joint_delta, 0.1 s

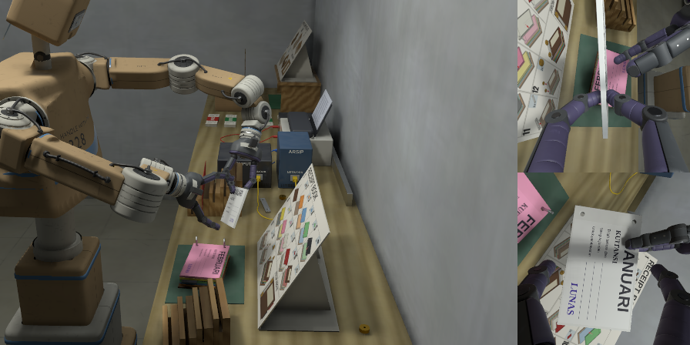R joints 73 18 -103 113 -12 -62 85, 444 33 204, 71 49 -50, 26 48 84, 119, tips 0 -68 146, 0 68 147. L joints 94 8 -112 39 -65 57 143, 479 94 212, -22 -60 -77, -93 -9 34, 0, tips 0 8 145, 0 -7 145. Torso joints 550. Base. Camera 510 -1379 859, 2 93 -37, 100 -1 2

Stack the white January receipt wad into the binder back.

R501503497502504501498501t500500500i500500500 L499505508507496492498500t500472482i500539472 B500500500
